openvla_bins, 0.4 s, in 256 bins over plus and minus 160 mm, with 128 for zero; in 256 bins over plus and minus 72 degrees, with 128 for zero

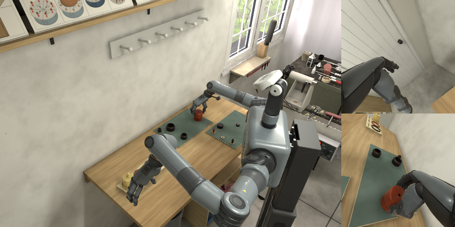R 196 -7 2052, -2 79 61, -97 14 -21, 51, tips 17 14 123, 27 81 125, 6 81 125, -14 43 56. L -112 301 1160, -2 80 61, 74 -40 54, 96, tips 17 13 122, 29 -106 123, 6 -107 125, -18 -107 121. Camera 2169, 2 -80 -60

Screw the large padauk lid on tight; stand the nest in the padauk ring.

128 133 131 127 163 154 95 128 128 128 128 128 128 128 128 128 128 128 128 128 128 128 128 128 128 255 128 128 128 128 128 128 128 128 128 128 128 128
